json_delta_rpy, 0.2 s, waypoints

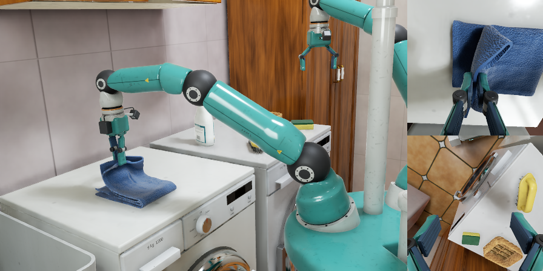R 475 -59 299, 0 0 -100, 21 98 0, 96. L 363 657 96, -2 -3 -100, -73 -68 4, 6. Camera -825 674 469, 94 -22 -26, -24 -97 -5

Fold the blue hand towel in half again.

{"right": {"position": {"x": -0.2, "y": -0.1, "z": 0.1}}, "left": {"position": {"x": 9.5, "y": 6.4, "z": -24.0}, "rotation": {"roll": 0.0, "pitch": 0.6, "yaw": 0.1}, "grip": 0.05}}
